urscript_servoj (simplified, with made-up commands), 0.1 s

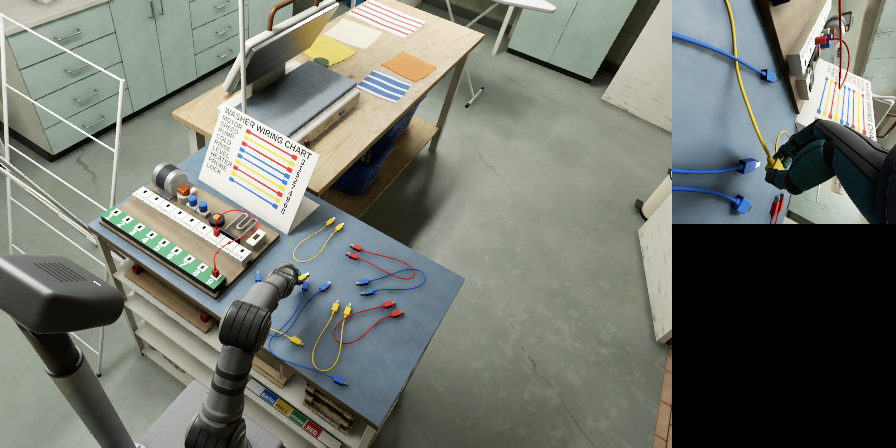R joints -10 25 8 109 4 -3 -67, 573 142 966, 55 -36 -76, 46 89 -9, 12, tips 14 24 104, 17 48 106, 4 49 105. Torso joints 574. Base. Camera -171 -292 2156, 62 28 -73, 53 -84 12
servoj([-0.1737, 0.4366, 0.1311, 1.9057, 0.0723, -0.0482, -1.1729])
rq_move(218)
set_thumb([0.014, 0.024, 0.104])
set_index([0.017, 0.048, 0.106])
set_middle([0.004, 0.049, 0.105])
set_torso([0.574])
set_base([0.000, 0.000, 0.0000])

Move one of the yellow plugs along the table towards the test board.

servoj([0.1105, 0.7131, 0.5333, 1.5134, 0.0171, 0.3147, -1.2599])
rq_move(255)
set_thumb([0.015, 0.043, 0.098])
set_index([0.017, 0.035, 0.101])
set_middle([0.004, 0.044, 0.103])
